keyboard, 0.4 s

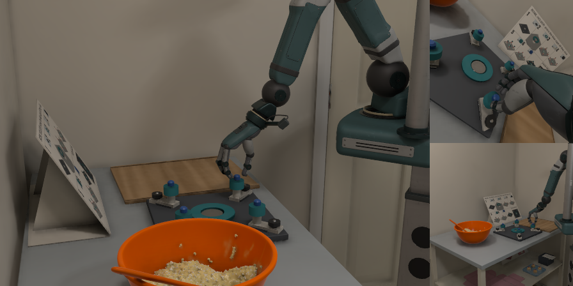R 58 509 1441, 2 100 0, -97 2 -24, 26, tips 15 26 125, 24 68 125, 6 68 126. Base. Camera 606, 0 28 96, 100 0 0

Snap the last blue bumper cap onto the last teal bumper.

> a20 r7 s3 l2
